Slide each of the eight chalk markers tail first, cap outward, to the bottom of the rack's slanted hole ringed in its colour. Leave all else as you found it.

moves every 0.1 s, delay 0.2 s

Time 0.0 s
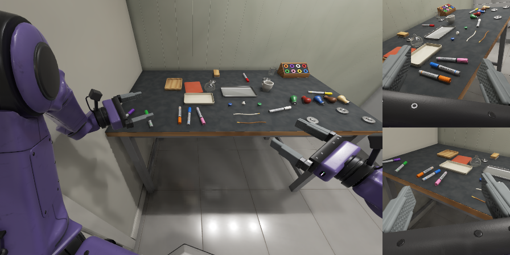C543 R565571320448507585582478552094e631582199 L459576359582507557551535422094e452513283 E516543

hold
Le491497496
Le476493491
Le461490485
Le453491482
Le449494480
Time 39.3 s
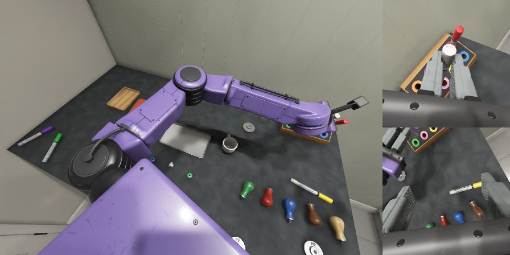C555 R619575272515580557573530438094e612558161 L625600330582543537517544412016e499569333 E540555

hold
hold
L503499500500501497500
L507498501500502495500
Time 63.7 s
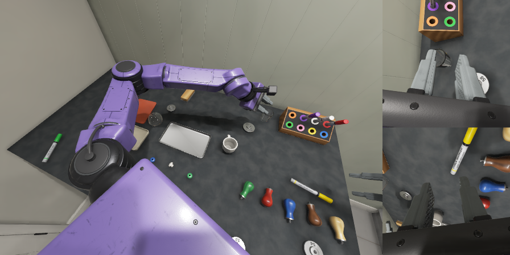C555 R618611275478591534482531407038e617557173 L575608349577563507457560432030e448571347 E540555

R501538502489518516500 L418498510515506520500
R503533500494511509500 L419498510514506519500
R504525498 L426497508511504516500
R504518497 L435497507508503512500
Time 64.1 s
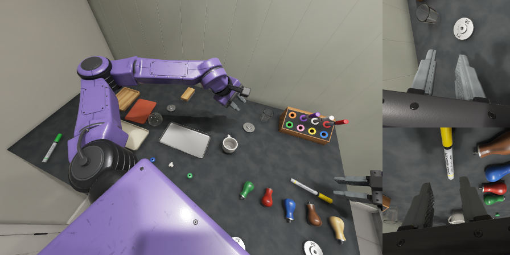C555 R618625276460587528447503415038e620559181 L547607353562577516440560447030e429566342 E540555

L449498506
R501504499 L462498504502501504500
R501501500 L477499503
hold
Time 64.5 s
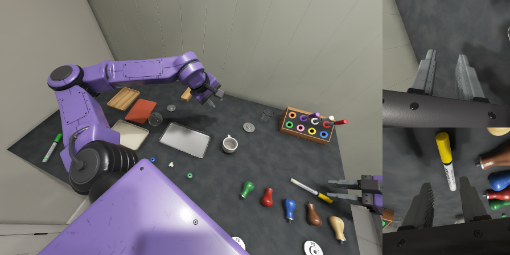C555 R620632275458587528444500417038e621561183 L525606356552583523430556456030e413568334 E540555

hold
L500500500500500501500
hold
hold
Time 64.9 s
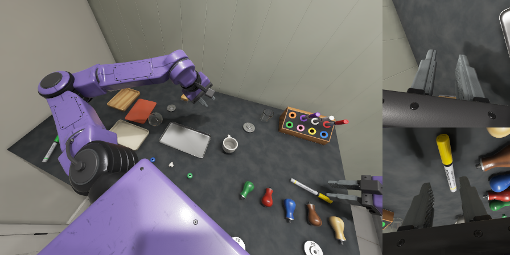C555 R620633275459587528444500417038e621561182 L519606356551583523429555457030e409570330 E540555

R501508498500500500493
R502516495
R503524492
R505526492
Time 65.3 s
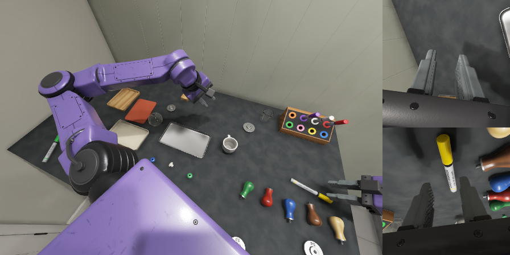C555 R620633275459587528444500417038e621561182 L519606356550583523428555457030e409570331 E540555

R505524493
R505519495
R503513497
R502508499500500500500
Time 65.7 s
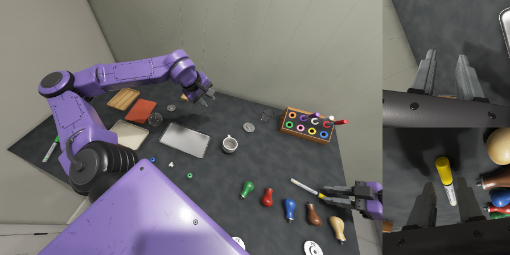C555 R621640273458587528444500417031e621563182 L519606356550584523428555457030e409570331 E540555

hold
hold
hold
R500500500500500500469
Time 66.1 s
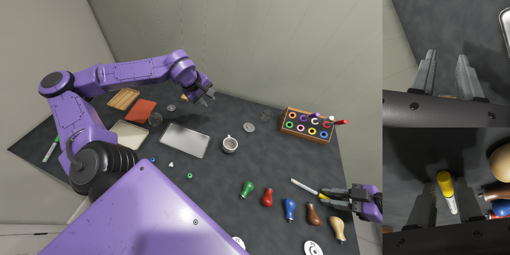C555 R622645272458586528444500417031e621565183 L519606356550584523428555457030e409570331 E540555

hold
hold
hold
hold
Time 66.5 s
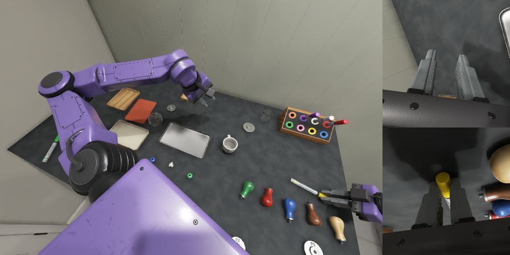C555 R622645272458586528444500417016e621565183 L519606356550584523428555457030e409570331 E540555

hold
R500491499
R500481500
R500466501500500498500
R500456504499500494500
R502454509498500484500
R505458514497501474500
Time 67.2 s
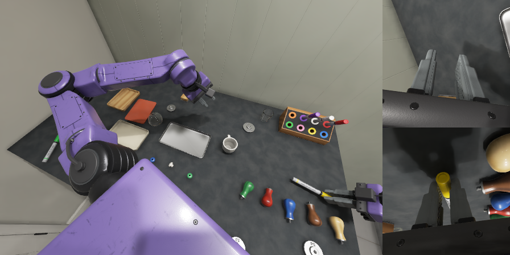C555 R622640272459587528444500417016e621563181 L519606356550584523428555457030e409570331 E540555

R507463519496502467500
R507466524496502464500
R506469532496502463500
R504471539496502463500
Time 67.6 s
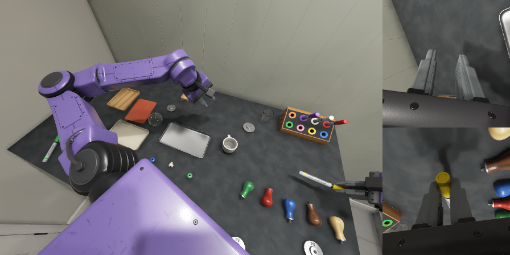C555 R623625276481595526444511418016e619555181 L519606356550584523428555457030e409570331 E540555

R502473546496502463500
R499475549496501463500
R496475551497501464500
R493474552497501464500
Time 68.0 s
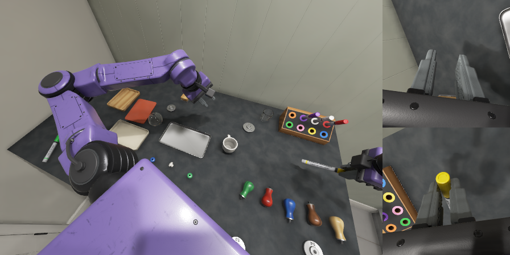C555 R625617286518596521450527418016e615541196 L519606356550584523428555457030e409570331 E540555

R490471553497501464500
R487470553496501466500
R485476552497501471500
R486486549498501478500
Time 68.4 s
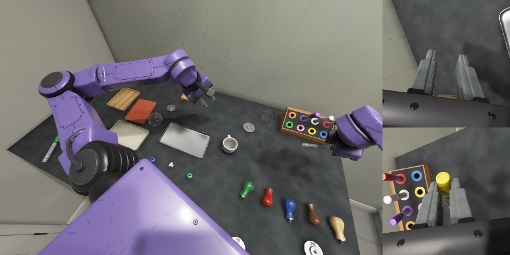C555 R624607305560578516466543417016e603530220 L519606356550584523428555457030e409570331 E540555

R495501538499501486500
R504513526
R510517514 L501500499
R509515507
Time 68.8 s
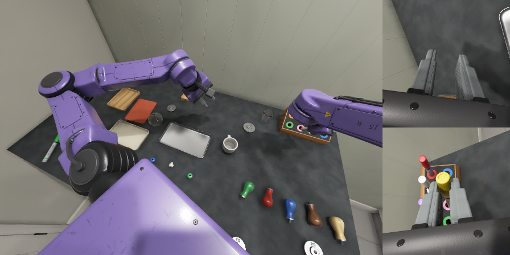C555 R620600319579560513477549416016e587530240 L519606356550584523428555457030e409570330 E540555

R506509503
hold
hold
hold
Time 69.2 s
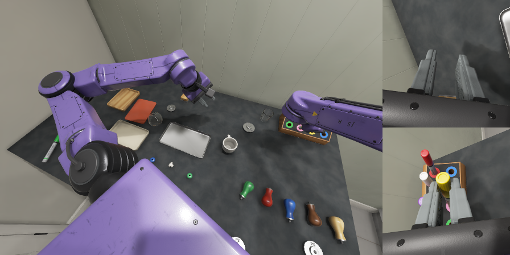C555 R622606325582557512479549416016e587534245 L519606356550584523428555457030e409570331 E540555

hold
R503500499500501498500
R507499498499502496500
R513499496498504492500
R517498495498505490500
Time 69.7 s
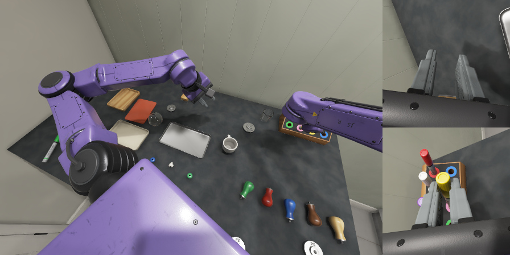C555 R623606325582557512479549416016e587535245 L519606356550584523428555457030e409570331 E540555

R519500495497506488500
R519501495497506488500
R515504499498505490500
R510507502499504492500
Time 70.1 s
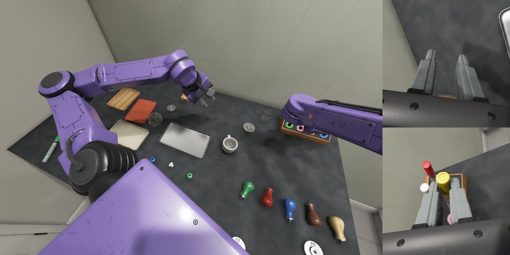C555 R627606324587549508479550416016e585536248 L519606356550584523428555457030e409570331 E540555

R504508503
R502507503
hold
hold
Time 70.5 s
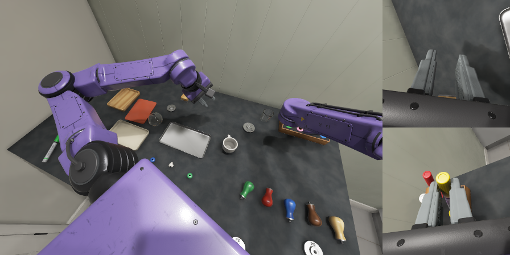C555 R632608324592539501480550416016e582541252 L519606356550584523428555457030e409570331 E540555

hold
hold
R500501501499500500500
R500503502499501500500
R501505503
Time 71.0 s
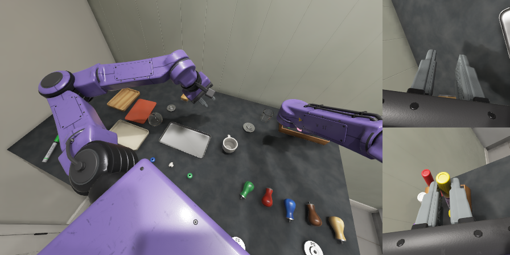C555 R632609324592539501480550416016e582542253 L519606356550584523428555457030e409570331 E540555

R501506503
R501506503
R501506503
R501506503
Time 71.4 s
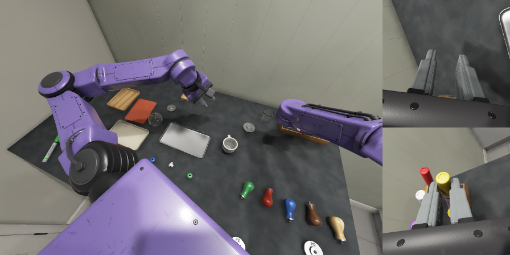C555 R632610325592539500479549415016e581544254 L519606356550584523428555457030e409570331 E540555

R502506503
R502506503
R502506503
R501507503
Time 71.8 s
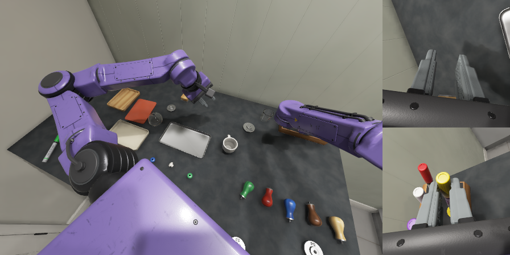C555 R633612326592539500479549415016e581546255 L519606356550584523428555457030e409570331 E540555

R501507503
R501506503
R501506503
R501506503
